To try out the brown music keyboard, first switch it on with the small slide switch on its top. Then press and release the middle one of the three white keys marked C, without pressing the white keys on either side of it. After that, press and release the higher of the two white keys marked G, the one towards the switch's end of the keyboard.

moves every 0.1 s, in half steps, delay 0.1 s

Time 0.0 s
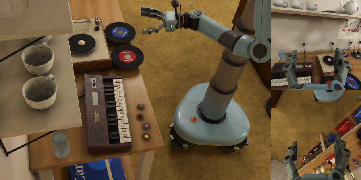C551 R586750698500600500447500415104e650720658 L525732527400507497497497600104e636712472

hold
R500506500 L500506500
R500520500e500518500 L500520500e502518501
R500536500e500536500 L500534500e500534500
R500544500e500544500 L500542500e501542498
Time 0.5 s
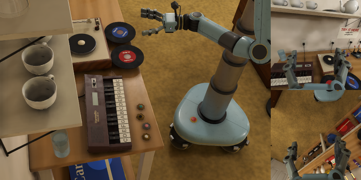C551 R586753698500600500447500415104e650721658 L525735527400507497497497600104e637714473

R500538500e500542500 L500536500e499540497
R500524500e500532500 L502524501e498528495
hold
hold
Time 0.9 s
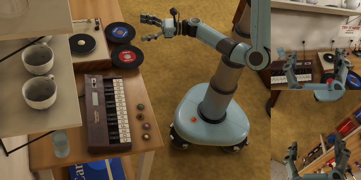C551 R586760698500600500447500415104e650730658 L525742527400507497497497600104e636722472

L500500500
hold
hold
L493506495511494498492
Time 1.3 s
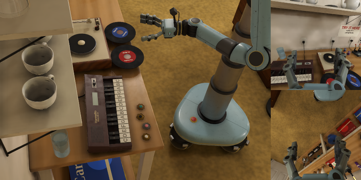C551 R586760698500600500447500415104e650730658 L525742527400507497497497600104e637722472

L484512492521488495484
L476520491528486493500
L471524487531484492489
L469528485532484492500
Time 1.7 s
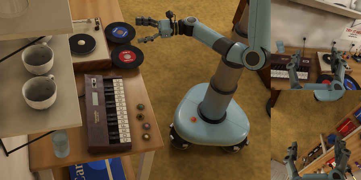C551 R586760698500600500447500415104e650730658 L521745526401512491488481598086e635725475

L469528485532484492491
L472528484533484491500
L472528484531484490490
L471528481531484492500
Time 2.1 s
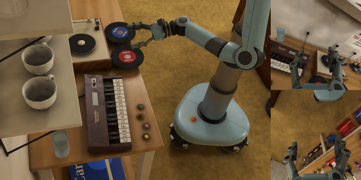C551 R586760698500600500447500415104e650730658 L514752522404521483475459588072e629728478

L471530481532484492490
L471530481533484491500
L471530479531482490500
L471530479531482492500
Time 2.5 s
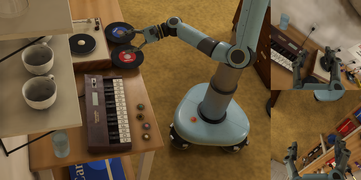C551 R586760698500600500447500415104e650730658 L507758518408532477462442572058e621729479

L471532479532484492500
L472532477532484492500
L474532478531484490500
L474534478531484490500
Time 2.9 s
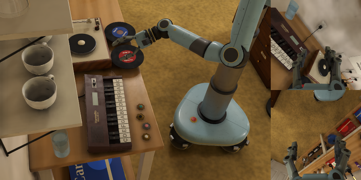C551 R586760698500600500447500415104e650730658 L501765513413543475450429551058e614728480

L474536478532484492500
L475536476532484492500
L476538477532484492500
L478538477531484492500
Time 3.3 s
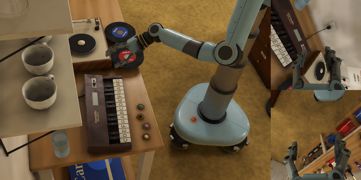C551 R586760698500600500447500415104e650730658 L495773508419554476441423526058e608726479

L479540476531484490500
L480542478533484491500
L482544479532484492500
L485544478532484492500
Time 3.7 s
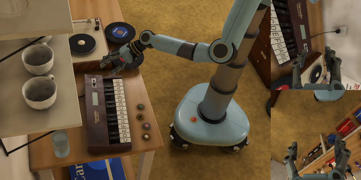C551 R586760698500600500447500415104e650730658 L490783503426564481435424499058e602724480

L488544479531486492500
L491538484528488493500
L496534488524488494500
L498526493
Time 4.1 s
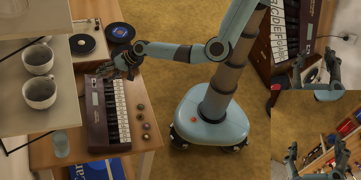C551 R586760698500600500447500415104e650730658 L487792499431571489432430476058e598724481

L503520499
L502510501500500500500
L502504501
hold
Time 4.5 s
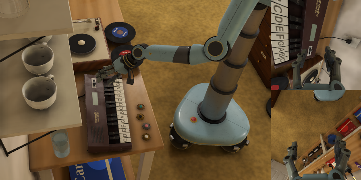C551 R586760698500600500447500415104e650730658 L487796499432572490432432472058e597725483

hold
L500500500
hold
L496502499
L478512496
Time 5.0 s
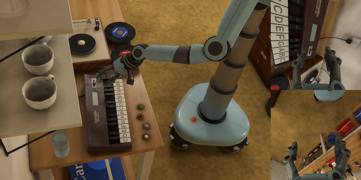C551 R586760698500600500447500415104e650730658 L487796499432572490432432472058e597725484

L455524495
R500500500 L442530496
L441532498
L451528506
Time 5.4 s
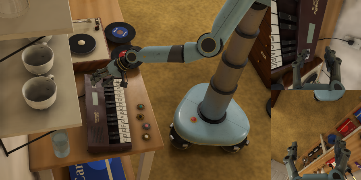C551 R586760698500600500447500415104e650730658 L479801498432572490432432472058e590727492

L463522514
L478512520
L492504523
L497500520
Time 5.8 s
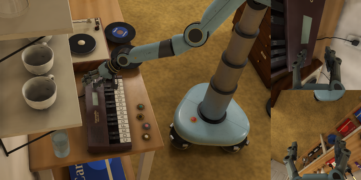C551 R586760698500600500447500415104e650730658 L470806500432572490432432472058e579726505

L498500518
L498500518
L498498516
L499498510
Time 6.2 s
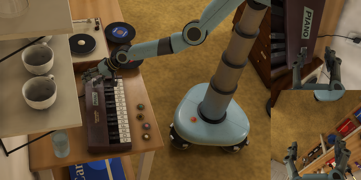C551 R586760698500600500447500415104e650730658 L470806504432572490432432472058e579726507

L501498503
L504488495
L508478484502498501500
L519474471506488500500
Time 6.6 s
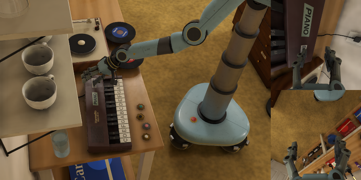C551 R586760698500600500447500415104e650730658 L470805505432572490432432472058e579727507

L531480460512478502500
L545484450516472503500
L556488444518470504500
L562492439518470504500
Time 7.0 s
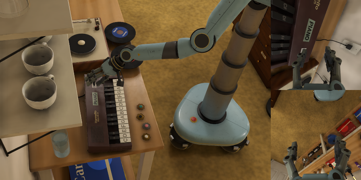C551 R586760698500600500447500415104e650730658 L476801497433573485438434458058e587727496

L565500438518468504500
L564506440518468504500
L563510442518468504500
L563516442518468504500
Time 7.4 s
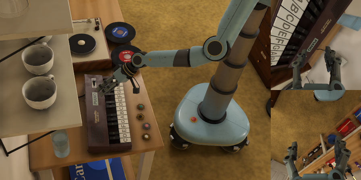C551 R586760698500600500447500415104e650730658 L490800485434573479452439436058e598724481

L563524444518470504500
L552530455516474503500
L539534469512478502500
L521528484508486501500
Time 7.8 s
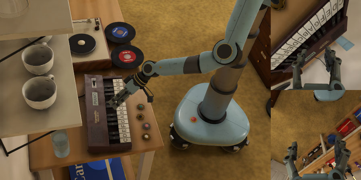C551 R586760698500600500447500415104e650730658 L502805473437574475470447420058e605720474

L508518496
L502510501
L501506498
L500502500
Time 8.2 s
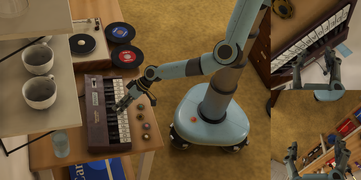C551 R586760698500600500447500415104e650730658 L505810471438574474476450417058e606722476

hold
hold
hold
L500506500
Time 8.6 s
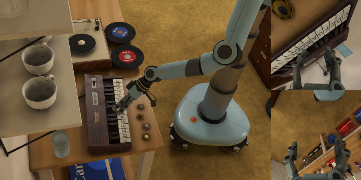C551 R586760698500600500447500415104e650730658 L505810471439574473475450417058e605723476

L499516502
L499520502
L500516500
L500510500
